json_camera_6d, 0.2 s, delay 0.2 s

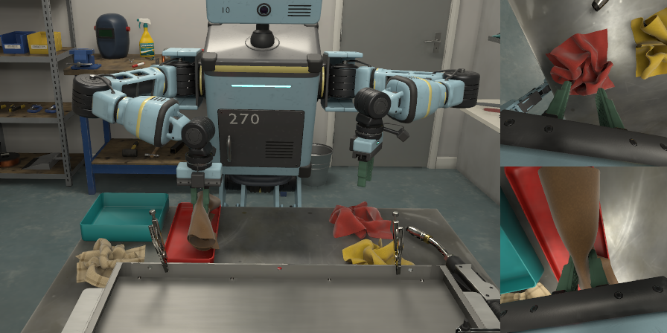R -129 110 1324, -1 93 36, 100 2 -3, 16. L 306 34 1354, -1 93 36, -49 31 -82, 40. Base. Camera 659, 1 -93 -36
{"right": {"position": [-0.129, 0.110, 1.324], "rotation": [0.033, -0.358, 0.933, 0.999, 0.021, -0.027], "gripper": 0.016}, "left": {"position": [0.306, 0.034, 1.354], "rotation": [0.873, 0.183, -0.451, -0.487, 0.309, -0.817], "gripper": 0.040}, "base": [0.000, 0.000, 0.000]}

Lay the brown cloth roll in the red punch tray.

{"right": {"position": [-0.155, 0.111, 1.326], "rotation": [0.033, -0.359, 0.933, 0.999, 0.023, -0.027], "gripper": 0.009}, "left": {"position": [0.306, 0.034, 1.354], "rotation": [0.873, 0.183, -0.451, -0.487, 0.310, -0.817], "gripper": 0.040}, "base": [0.000, 0.000, 0.000]}
